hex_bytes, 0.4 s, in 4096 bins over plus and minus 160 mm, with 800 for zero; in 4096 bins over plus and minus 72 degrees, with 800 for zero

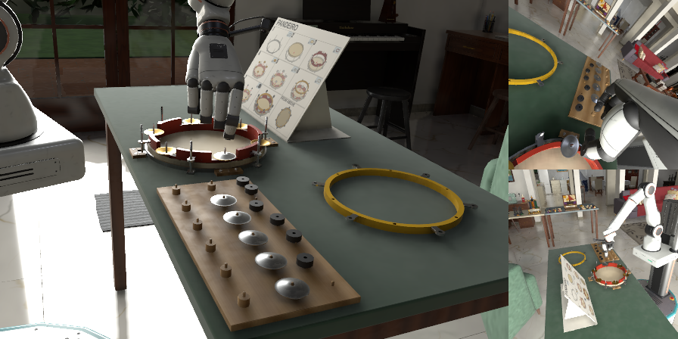R -39 329 975, 0 100 0, 16 0 -99, 28, tips 24 32 155, 23 101 156, 9 62 105, -14 57 94, -30 57 83. Base. Camera 426, 2 38 92, 100 -6 0

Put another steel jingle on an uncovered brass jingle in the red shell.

798CD48358018059F0CBA800800800800800800800800800800800800800800800800800800
